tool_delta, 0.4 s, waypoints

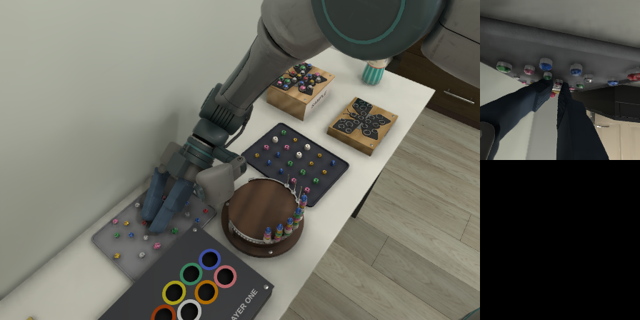R -157 542 283, -51 52 -69, 75 -13 -65, 14. Base. Camera 565, 0 78 63, 100 0 0

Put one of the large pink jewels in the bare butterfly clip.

R501500501501500501496 B500500500
